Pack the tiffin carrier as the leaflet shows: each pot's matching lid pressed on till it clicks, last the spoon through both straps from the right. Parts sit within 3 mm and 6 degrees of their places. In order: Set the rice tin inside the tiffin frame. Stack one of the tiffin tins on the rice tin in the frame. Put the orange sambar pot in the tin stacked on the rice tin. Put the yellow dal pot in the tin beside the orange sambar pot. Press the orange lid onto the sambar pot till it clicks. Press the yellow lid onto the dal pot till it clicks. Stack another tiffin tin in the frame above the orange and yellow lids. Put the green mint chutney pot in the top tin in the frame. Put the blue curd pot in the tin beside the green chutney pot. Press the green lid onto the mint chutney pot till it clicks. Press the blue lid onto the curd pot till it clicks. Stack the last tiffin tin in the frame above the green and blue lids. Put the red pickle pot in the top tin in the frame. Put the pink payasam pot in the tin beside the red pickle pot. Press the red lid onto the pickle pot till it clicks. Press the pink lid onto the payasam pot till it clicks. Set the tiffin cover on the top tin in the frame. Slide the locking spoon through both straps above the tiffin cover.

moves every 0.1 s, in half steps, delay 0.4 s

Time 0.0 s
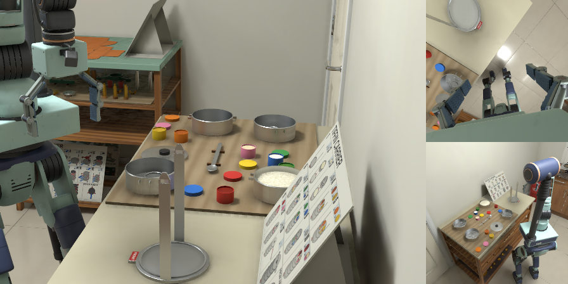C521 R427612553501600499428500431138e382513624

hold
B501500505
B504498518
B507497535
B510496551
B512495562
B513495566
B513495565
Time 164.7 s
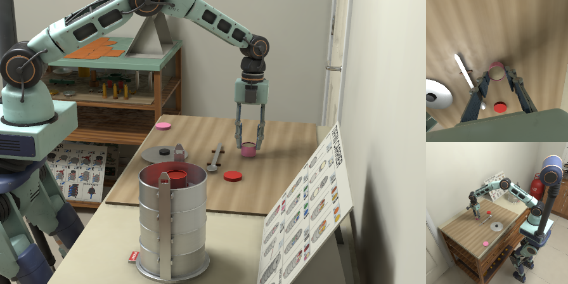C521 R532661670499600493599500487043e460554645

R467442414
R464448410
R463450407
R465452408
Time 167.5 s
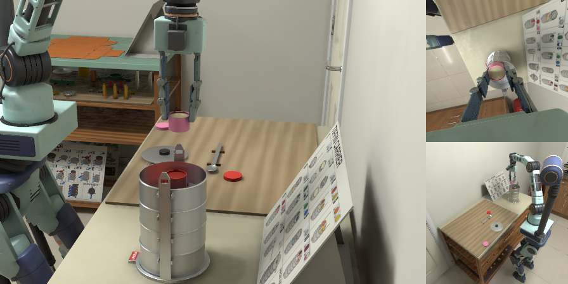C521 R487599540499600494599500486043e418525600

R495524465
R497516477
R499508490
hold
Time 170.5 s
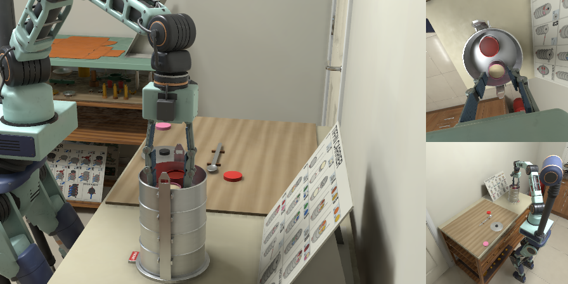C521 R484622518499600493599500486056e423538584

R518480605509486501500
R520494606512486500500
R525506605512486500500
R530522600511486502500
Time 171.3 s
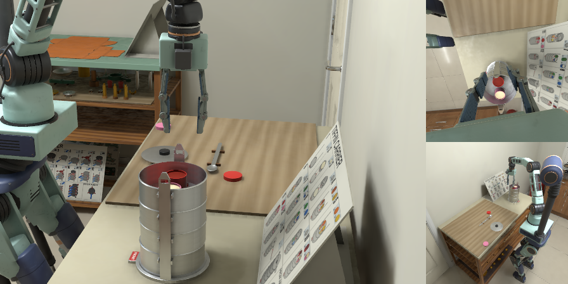C521 R491607556500600504600500504056e418524600

R538554586511484502500
R536552585511486502500
R535552587509486501500
R537552588509486501500
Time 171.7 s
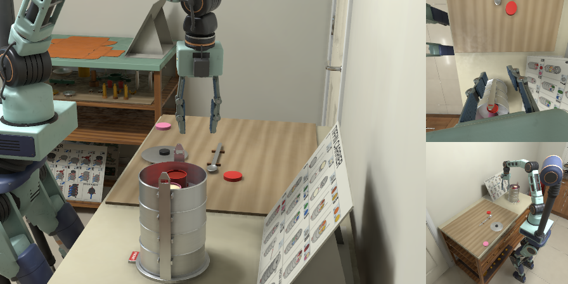C521 R497616573499599511599500513056e421525602

R535552587511486502500
R535554587511486502500
R535552587508486502500
R537550584506488501500
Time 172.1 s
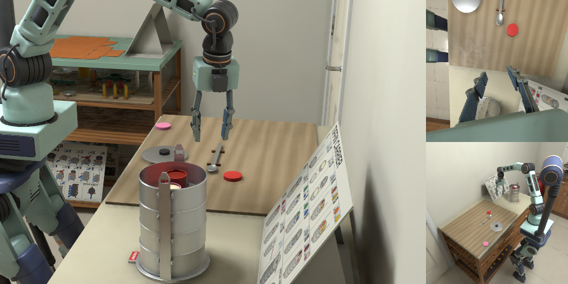C521 R505627593495598518597500525056e429529603

R535548580506492501500
R528540564
R521532551
R514522536
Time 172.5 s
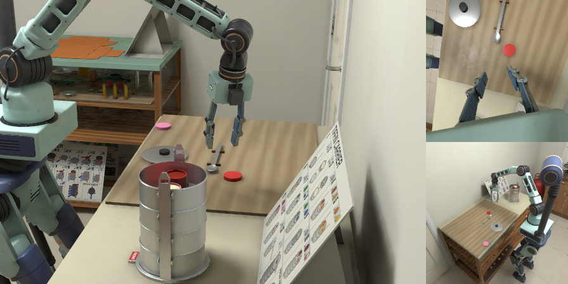C521 R513639612491597523594500535056e439536604

R510514522
R504506509
hold
R500500500
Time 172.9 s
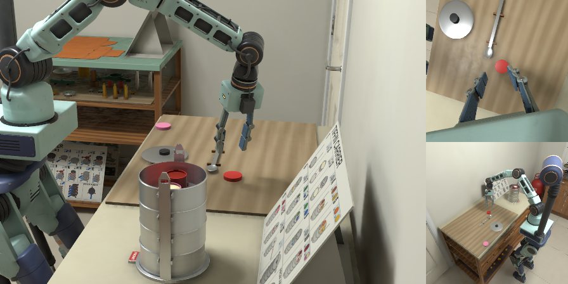C521 R519648627489596525592501538056e447543608

R500500500
hold
hold
hold
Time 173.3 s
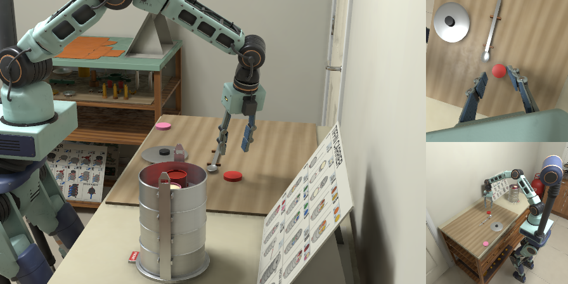C521 R520650630489596526592500538056e448544609

R500518500500500500507
R503540499
R503558499
R503562499
R500556500
R503544499
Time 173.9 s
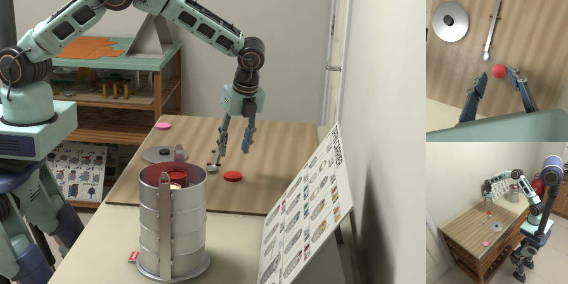C521 R520654630489596526592500538063e450546609

R503530499
R500520500
hold
hold
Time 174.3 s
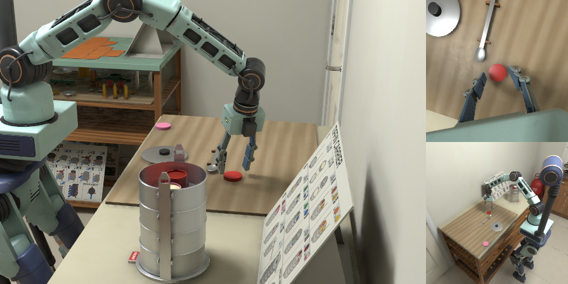C521 R521666630489596526592500538063e454552607

R500500500
hold
R500500500500500500477
hold
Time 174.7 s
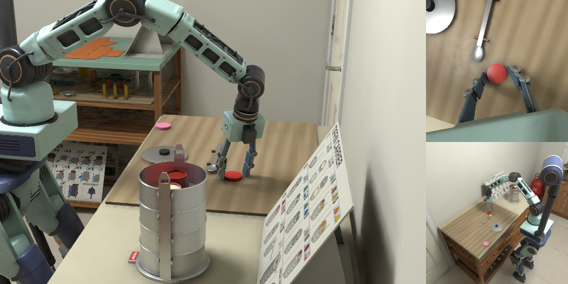C521 R520668630489596526592500538063e454553607

hold
hold
hold
hold
R500498500
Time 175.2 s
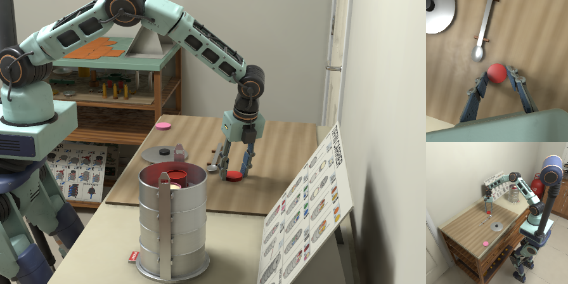C521 R520668630489596526592500538050e454553607

R500482500
R501458498
R499432495
R495414485500502500500
R485412462500506500500
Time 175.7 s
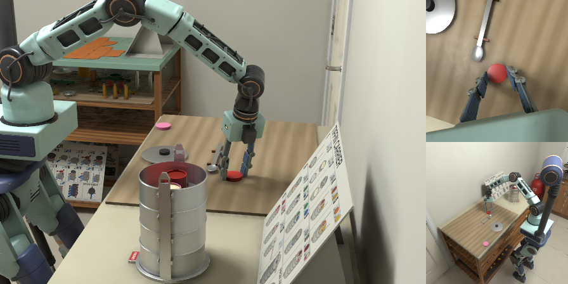C521 R520668630489596526592500538050e454553607

R475424439502510501500
R469434422501514503500
R469440418499514502500
R470442416500512500500
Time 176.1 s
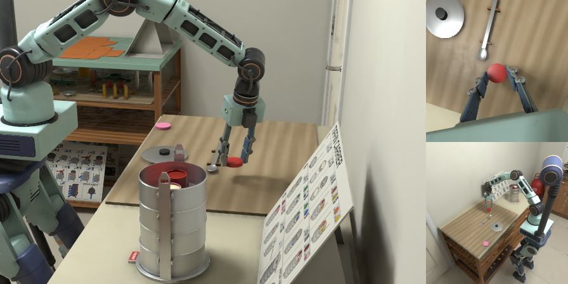C521 R520655628490596525593500538050e449546608

R469442413500512500500
R468442412501514503500
R467444417501514503500
R469444418500514500500
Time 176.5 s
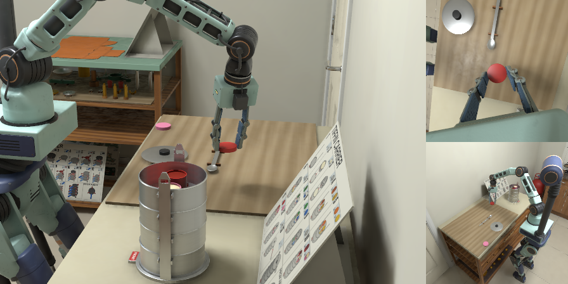C521 R514640613492596526596500529050e439538603

R470444416500514500500
R470444416500514500500
R470446416499512502500
R468444415499512502500
